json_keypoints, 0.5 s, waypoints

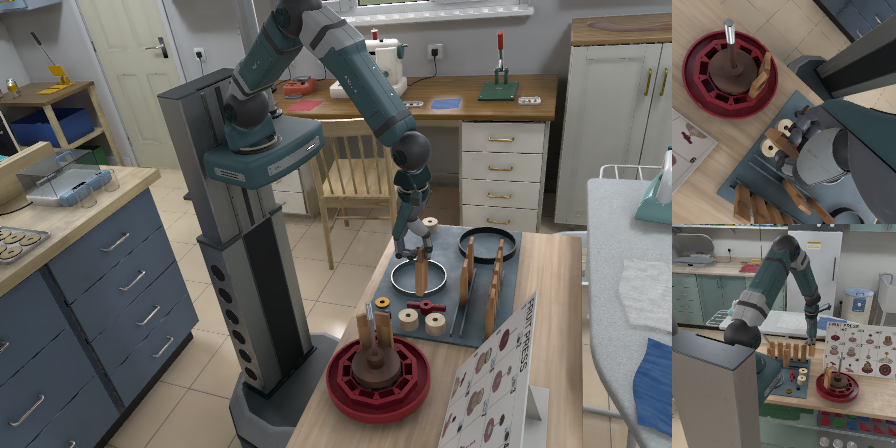R 603 -60 1047, 59 14 -80, -77 -18 -61, 0, tips 18 56 116, 22 68 92, 4 70 99. Base. Camera 1039 -834 1699, -57 63 -53, 79 59 -14
{"arm": {"points": [531.7, -75.9, 1142.2, 610.3, -57.8, 1052.8, 594.8, -61.4, 1040.7], "thumb": [17.6, 55.7, 116.4], "index": [22.3, 67.5, 92.5], "middle": [4.2, 69.8, 98.8]}, "base": [0.0, 0.0, 0.000]}

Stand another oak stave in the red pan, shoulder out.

{"arm": {"points": [487.4, -156.4, 1193.3, 567.6, -148.1, 1103.9, 551.7, -149.8, 1091.8], "thumb": [18.6, 67.5, 108.9], "index": [22.3, 66.8, 93.0], "middle": [4.5, 67.7, 99.6]}}
